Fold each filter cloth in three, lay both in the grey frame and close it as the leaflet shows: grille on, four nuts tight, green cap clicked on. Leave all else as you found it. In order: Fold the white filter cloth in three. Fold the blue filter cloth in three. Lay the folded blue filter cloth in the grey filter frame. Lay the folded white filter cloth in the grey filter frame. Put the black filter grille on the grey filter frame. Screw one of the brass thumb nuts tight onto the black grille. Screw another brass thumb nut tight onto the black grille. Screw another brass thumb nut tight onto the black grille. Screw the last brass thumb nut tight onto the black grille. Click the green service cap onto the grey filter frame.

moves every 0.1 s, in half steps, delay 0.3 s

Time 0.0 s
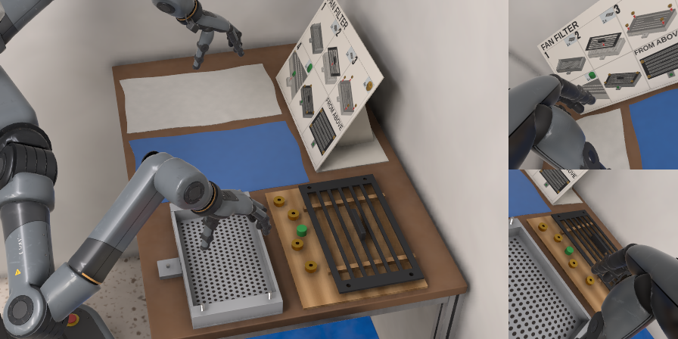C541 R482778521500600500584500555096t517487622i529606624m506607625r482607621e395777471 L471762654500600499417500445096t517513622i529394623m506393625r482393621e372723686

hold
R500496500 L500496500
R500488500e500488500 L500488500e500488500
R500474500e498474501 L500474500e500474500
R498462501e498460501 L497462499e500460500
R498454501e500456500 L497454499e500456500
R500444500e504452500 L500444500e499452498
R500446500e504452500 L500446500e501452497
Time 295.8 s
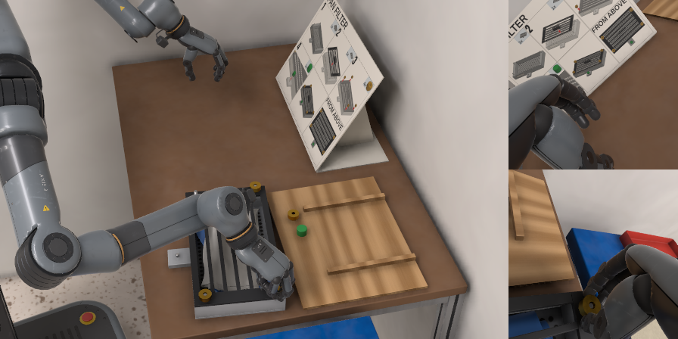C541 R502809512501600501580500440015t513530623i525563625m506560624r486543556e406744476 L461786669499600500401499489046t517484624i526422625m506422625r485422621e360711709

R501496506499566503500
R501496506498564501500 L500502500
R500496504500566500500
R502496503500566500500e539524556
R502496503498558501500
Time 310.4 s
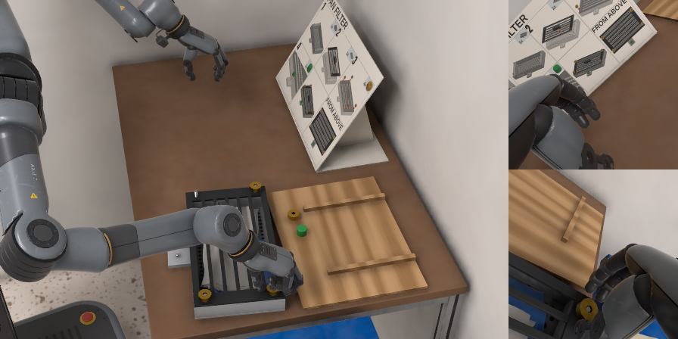C541 R503807512499600500600501501034t517521623i526572625m506572625r487540566e403732469 L461785669499600500401499489046t517484624i526422625m506422625r485422621e360711709

R499500498
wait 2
R498504501t500501500i500498500m500497499
R499510503t500504500i500495500m500494499
R499510503m500495500
R498506501t500504500i500495500m500496500
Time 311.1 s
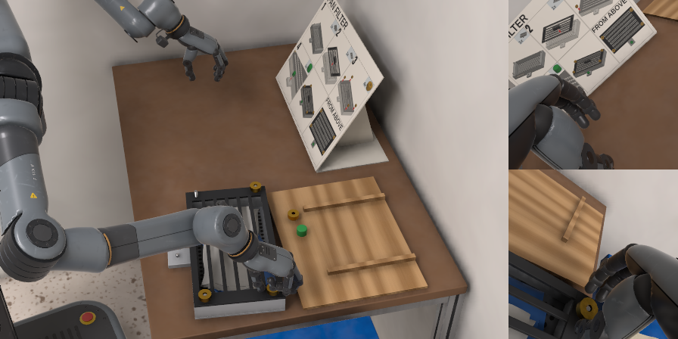C541 R503807512500600500600500501034t517522623i526572625m506572625r487540567e403732469 L461786669499600500401499489046t517484624i526422625m506422625r485422621e360711709

R498502501500502500500t500503500i500495500m500496500
R498502501500508500500t500503500i500495500m500495500
R500502500500518500500t500504500i499494500m500498500
R500502500500526500500t500499500i499494500m500501500
R499502498500532500500t501506499i500497499m500496499
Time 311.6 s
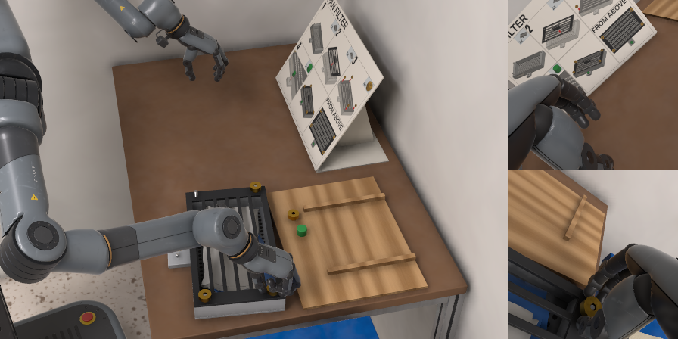C541 R503809512500600500600500501023t517526623i525565625m506565624r487540567e403734470 L461786669499600500401499489046t517484624i526422625m506422625r485422621e360711709

R501502497500534500500t502520495i499492497m500489496r500500497
R501502497498532501500t504531488i499487494m500483493
R501500497498532501500t505534486i499485494m500483492r500500497e511522514
R501500497500532500500t507534486i499484494m500482492r500500497
R502500496500534500500r500500497
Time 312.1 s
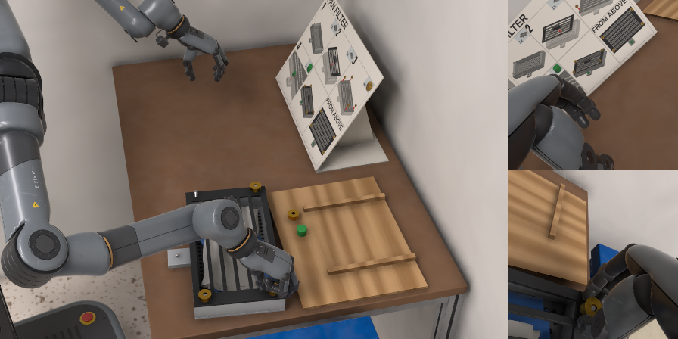C541 R503809513500600501597500477018t516528623i525561625m506564625r487540566e402741473 L461786669499600500401499489046t517484624i526422625m506422625r485422621e360711709

R501500494500534500500r500500497
R500500493498532501500t511534485r500500497 L501500497
R499500491498526501500
R499500491498518501500t515535485m500481491r500501497
R499500491500514500500
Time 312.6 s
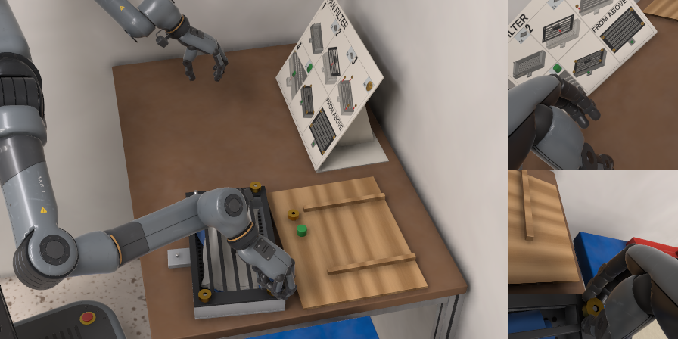C541 R503809513500600501587500450016t510529623i525559624m506563625r487540561e404748477 L461786670499600500401499489046t517484624i526422625m506422625r485422621e360712709

R499500491500514500500
R496500490500514500500t506532486i499489496m500480491r500501499
R496500490498512501500
hold
R497500492500504500500
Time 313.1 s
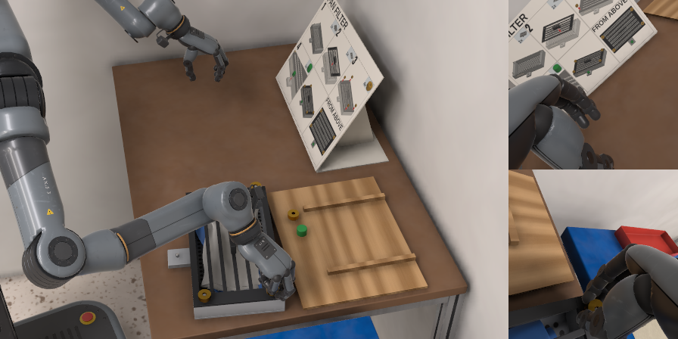C541 R504809513500600500577500437013t519531623i524556623m506563625r487541557e406751481 L462786669499600500401499489046t517484624i526422625m506422625r485422621e360712709

hold
R497500492t504532486i499491496r500501500 L497498499
Rt502524491i499493497m500485493 L497498499
R495498496500494500500t496501499i500501500m500496498r500500499
R494494494500484500500t494491502i500504501m500502500r500499500
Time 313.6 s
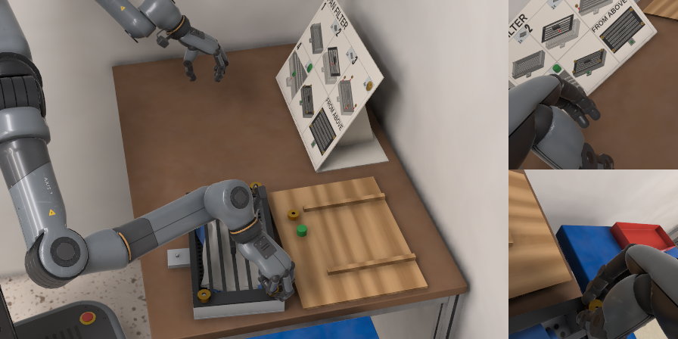C541 R504809513500600500574500433012t519531623i524555623m506563625r487542557e407752482 L462786669499600500401499489046t517484624i526422625m506422625r485422621e360712709

R494492494500464500500t494491502i500504501m500502500e485462469
R494488494500444500500t495491502i500504501m500503500
R493488493501436502500t496494500i500504500m500503500
R493488493500438500500t495493500i501508501m500506500r500500502
R497494495500440500500t495492500i501514501m500507500r500499505
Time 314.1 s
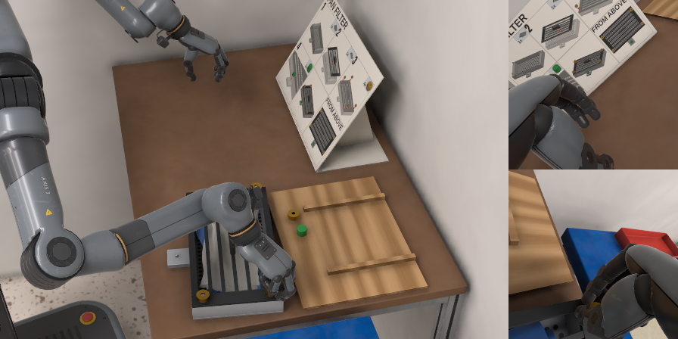C541 R504809513500600500582500443011t524533622i524555623m506564625r487542556e405749478 L462786669499600500401499489046t517484624i526422625m506422625r485422621e360712709

R499504498500444500500t495492500i501513501m500504500r500499505
R501504502502464499500t498498500i501507500r500499506 L501500502
R501500502502486499500r500499505
Rt501503501r500500504
hold
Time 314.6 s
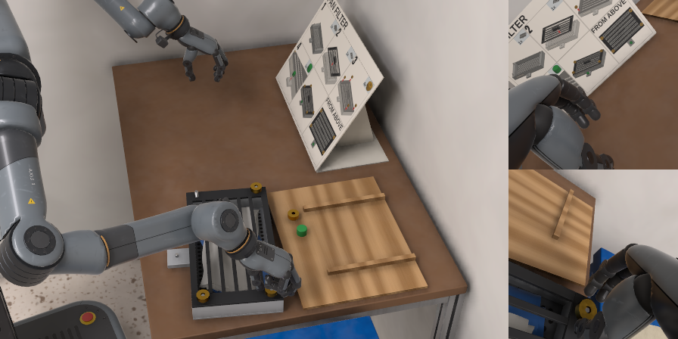C541 R503807511500600499600500495034t517520623i526570625m506571625r487541561e401735470 L462786669499600500401499489046t517484624i526422625m506422625r485422621e361712709

Rt500502500i500499500m500497500
R496506498t500505500i500496500m500495500r500500501
R494512499t500505500m500495500
R494512499i500496500m500495500 L499500498
Rt500499500i500496500m500495500
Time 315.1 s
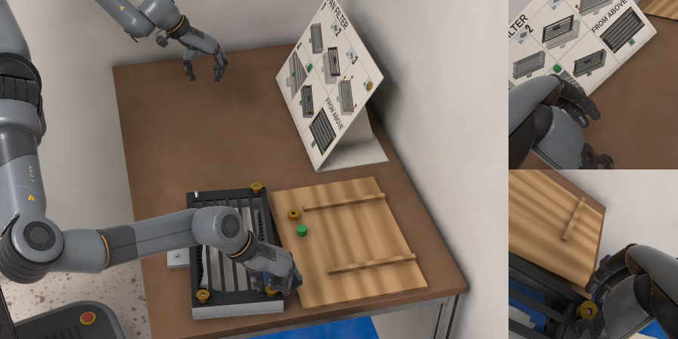C541 R503807512500600500600500501033t517522624i526572624m506571625r487541566e402733470 L461786669499600500401499489046t517484624i526422625m506422625r485422621e360711709

R498502501500502500500i500496500m500495500
R500502500500506500500i500496500m500499500
R500502500500518500500i500496501
R500502500500528500500i500496501m500501500
R500500500500532500500t500502500i500500499m500499500e503526512
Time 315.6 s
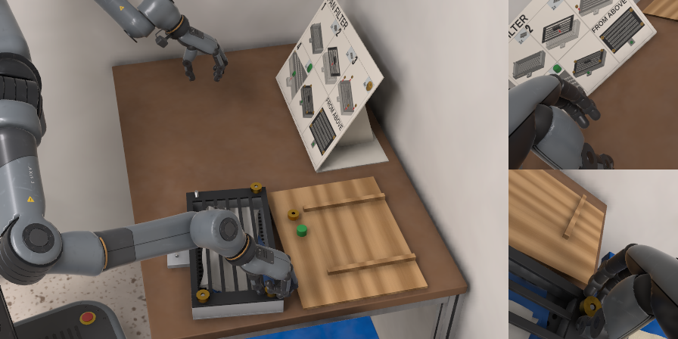C541 R502809511500600500600500501023t517525624i525565624m506564625r487540567e401735470 L461786669499600500401499489046t517484624i526422625m506422625r485422621e360712709

R500502500498532501500t501515497i500495498m500492497r500500498
R500502500498532501500t503527491i499489495m500486494r500500497
R499500498500532500500t503529489i499487495m500485493 L500500500
R501500497500532500500t505531488i499486495m500484493r500500497
R502500496500534500500t507531487i499485494m500483492r500500497
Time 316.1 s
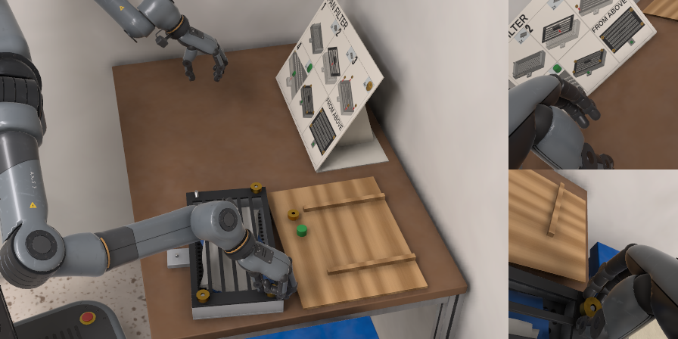C541 R502809512500600500597500478020t517526623i525562624m506563625r487540566e401741473 L461786669499600500401499489046t517484624i526422625m506422625r485422621e360712709

R502500496500534500500r500500497
R502500496500532500500t510532487i499486495r500500497
R500500496498524501500
R501498497498516501500t512532487r500501497
R501498497500514500500
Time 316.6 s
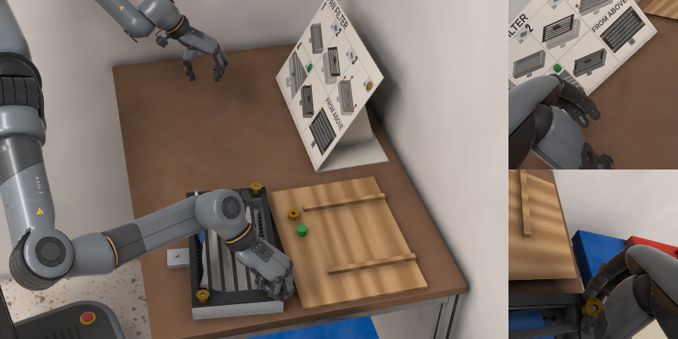C541 R502809512500600501586500450017t512528623i525560624m506563624r487540561e403748477 L461786670499600500401499489046t517484624i526422625m506422625r485422621e360712709

R501500497500512500500t513532487m500485493r500501498
R502500499500512500500
R502498499500512500500
R502500499500508500500t514533486r500501499
Re506496499
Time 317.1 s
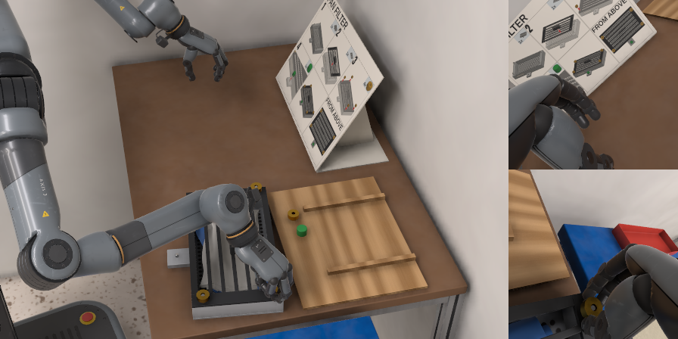C541 R502809511500600500578500437017t511528623i525560624m506562624r487542558e404752480 L461786669499600500401499489046t517484624i526422625m506422625r485422621e360712709

hold
Rt506531487m500484492
Rt502523492i499490496m500488494
R498496497500494500500t500508498i500497499m500496498
R498494497500484500500t500499500i500501500m500501500
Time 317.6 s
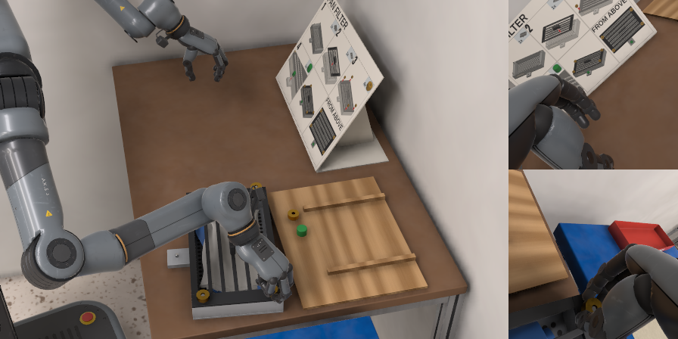C541 R502809512500600500574500433015t521529623i525559624m506562624r486543556e405752481 L461786669499600500401499489046t517484624i526422625m506422625r485422621e360712709

R496492498500464500500t500499500i500501500m500501500
R496488498500444500500t500499500i500502500m500502500
R494486499500438500500t499499500i500502500m500503500
R494488499502438499500t498496500i501506500m500506500r500499502
R496496500503440501500t497494500i501508500m500507500r500499505e490438469
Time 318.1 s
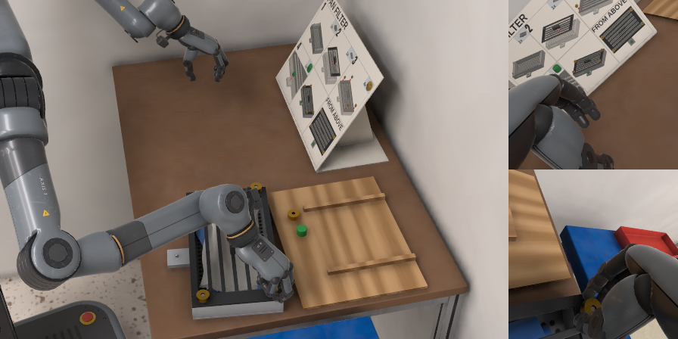C541 R502809511500600500583500444019t521527623i525561624m506563624r486543556e404749478 L462786669499600500401499489046t517484624i526422625m506422625r485422621e360712709

R494502501503444501500t497496500i501508500r500498506
R497502502502464499500t498499500i500504500r500498506
Rt498501500r500499505
R500500500500498500500i500499500
Rr500500502
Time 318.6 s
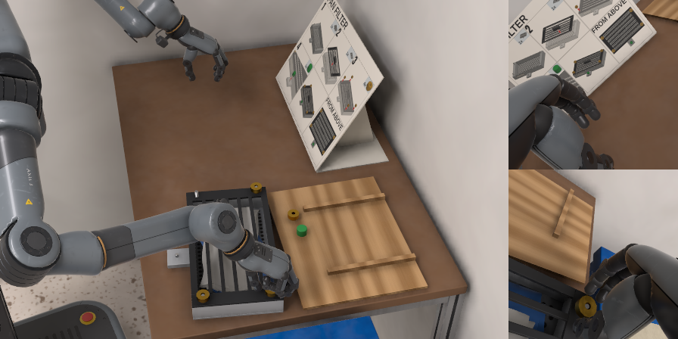C541 R501807511500600500600500495034t519521623i526571624m506570624r487541561e400735470 L461786669499600500401499489046t517484624i526422625m506422625r485422621e360711709

Rt500502500i500498500m500498500
R501504502t500504500i500496500m500496500r500500501
R504510502t500504500i500496500m500496500
R503510501t500504500i500496500m500496500
Rt500503500i500496500m500496500
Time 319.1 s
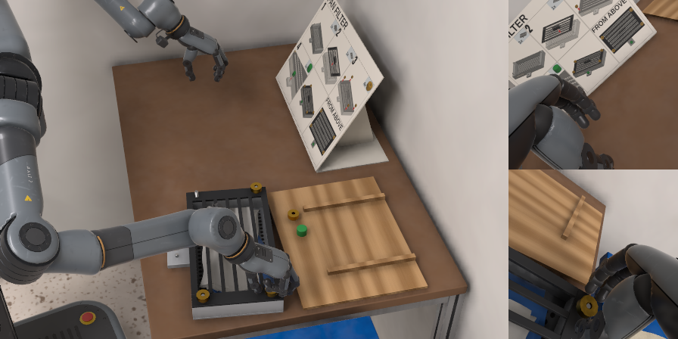C541 R501807511500600500600500501032t517523623i526571624m506570624r487540566e400733469 L461786669499600500401499489046t517484624i526422625m506422625r485422621e360712709

R500502500500502500500t500503500i500496500m500496500
R500500500500506500500t500498500i500496500m500496500
R500500500500516500500i500496500m500500501
R500500500500528500500t501512497i500495498m500495498r500500499
R500500500500532500500t502525492i499489496m500489495r500500497
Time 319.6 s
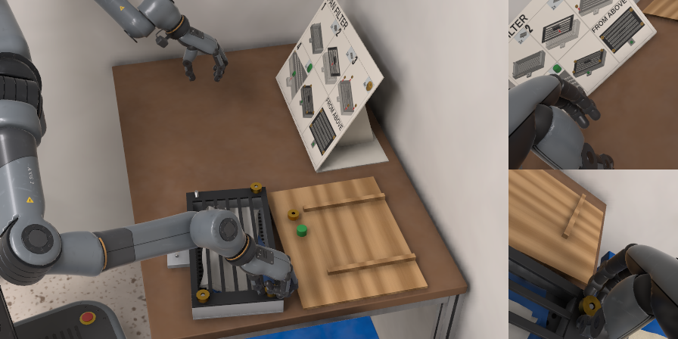C541 R502809511500600500600500500022t517527623i525565625m506564625r487540567e400735470 L461786669499600500401499489046t517484624i526422625m506422625r485422621e360712709

R500500500500532500500t503526491i499489496m500488494
R502498499500532500500t503522493i499490497m500490496r500500497
R502498499498532501500t505524492i499488496m500489495r500500497
R502498496498532501500t507528490i499487495m500487494r500500497
R501498497500534500500t508531488i499485495m500486494r500500497e512520516
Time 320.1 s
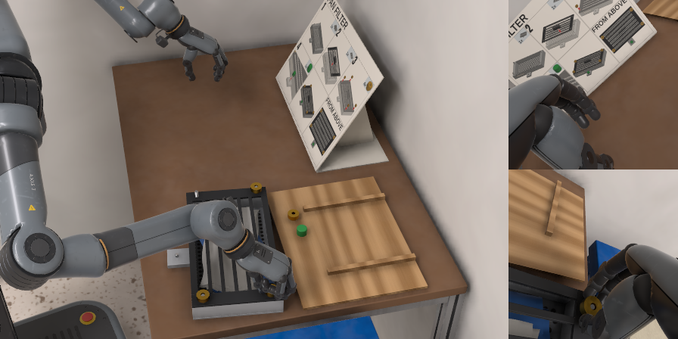C541 R502809511500600501597500475017t515529622i525563624m506563624r487540564e400742473 L461786669499600500401499489046t517484624i526422625m506422625r485422621e360712709

R501498497499534498500t509533487m500486494r500500497
R502498499499532498500t510533487
R502500499500524500500t511533487r500501498
R502500499500516500500
R502500499498512501500
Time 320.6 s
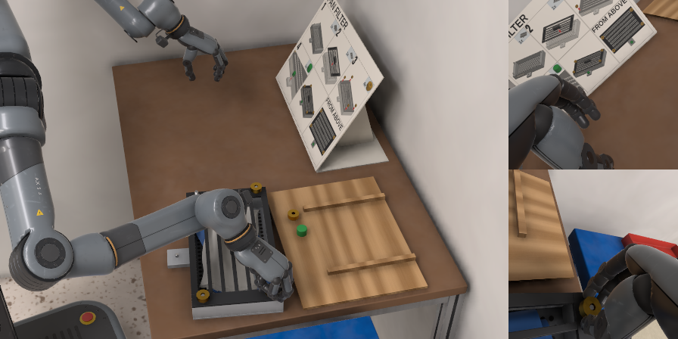C541 R502809511500600500585500447016t512529623i525562624m506561624r487540559e402749477 L461786669499600500401499489046t517484624i526422625m506422625r485422621e360711709

R502500499498512501500t513533486i499486494r500501499
R502500499500512500500
R502500499500510500500t514533486r500501499
hold
hold
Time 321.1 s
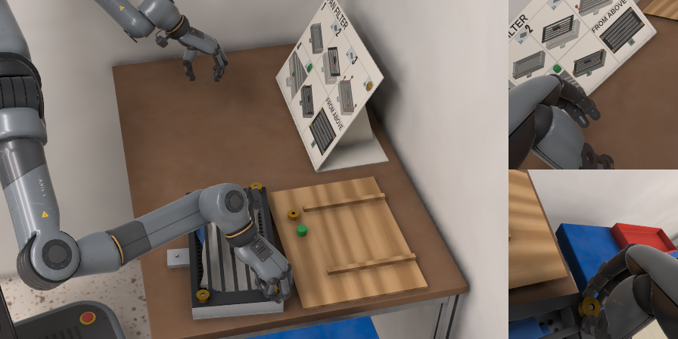C541 R502809511500600500577500436016t511529623i525561624m506561624r487542557e404752480 L461786669499600500401499489046t517484624i526422625m506422625r485422621e360711709

Rt514533486i499484494m500490495
hold
R506498501t511525492i499487496m500493497
R506498501502502499500t504509498i500496499m500498499
R506492501t499500500i500501500m500501500
R506470501500498500500t500499500m500501500
R506448506500492500500t501499500i500502500m500502500
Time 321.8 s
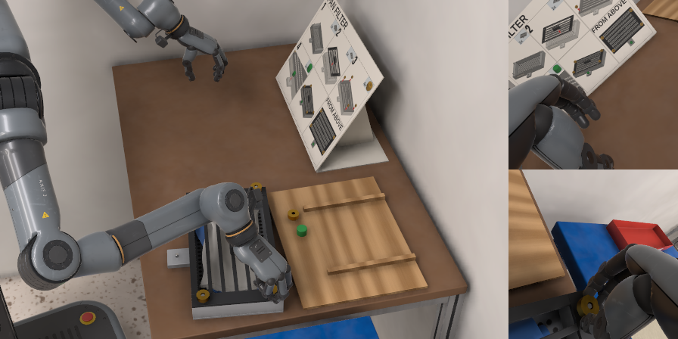C541 R501809511500600500575500433015t513529623i525563624m506559623r486542557e404753481 L461785669499600500401499489046t517484624i526422625m506422625r485422621e360711709

R506446525500476500500t501499499i500503500m500502500e507472481
R506458548500454500500t502494500i501509500m500510501r500499504
R513480574500430500500t503492500i501509500m500512501r500499505
R520500596501412502500t503494501m500510501r500499505
R524510610501400502500r500499505
